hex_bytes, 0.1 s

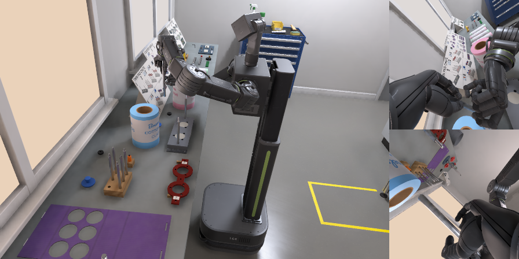R -128 592 1359, -98 -3 -20, 20 -2 -98, 20, tips 14 16 91, 14 61 91, 5 36 62, -9 34 56, -18 33 50. L -127 545 1360, 0 100 0, 36 0 -93, 3, tips 14 -30 104, 19 -44 104, 5 -47 106, -9 -36 47, -18 -35 43. Base. Camera 1735, 3 55 84, 100 -5 0

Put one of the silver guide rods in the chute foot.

7F57A87B8800800800BF0800800800800800800800800800800800800800800800800800800800800800FFF8008008008008008008008008008008008007FC8007F3800800800
